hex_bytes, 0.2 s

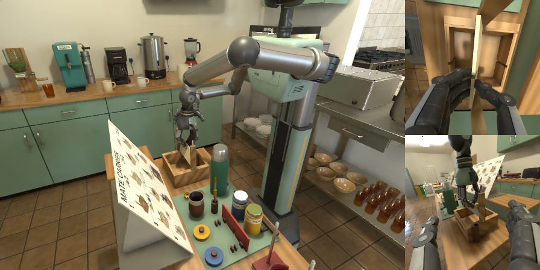R -74 494 1083, -8 3 -100, -100 1 8, 126, tips 0 -75 145, 23 74 147, 0 74 147, -23 74 147. L -79 537 893, -6 100 -4, -90 -7 -43, 0, tips 0 10 144, 23 -7 146, 0 -7 146, -23 -7 146. Base. Camera 682, 0 48 88, 100 0 0

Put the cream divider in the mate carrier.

8008008008008008000008008008008008008008008008008008008007FF7F8816800800800FFF800800800800800800800800800800800800800800800
